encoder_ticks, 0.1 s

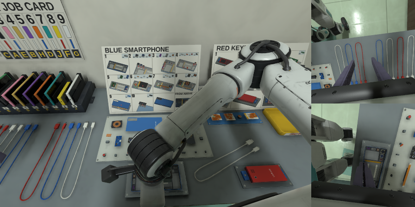R joints 88 17 -106 130 -103 79 37, 249 -40 32, 0 0 -100, 98 -21 0, 3. L joints 119 73 -114 113 99 -91 26, 397 365 166, 0 0 -100, 20 98 0, 60. Torso joints 352. Base. Camera 147 -21 518, 66 -18 -73, -26 -97 0
3044,2243,838,3524,878,2943,2464,3,3401,2880,752,3329,3175,1017,2347,60,352,0,0,2048

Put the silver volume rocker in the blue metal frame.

3044,2242,837,3524,876,2943,2465,4,3401,2881,752,3329,3175,1017,2347,60,352,0,0,2048
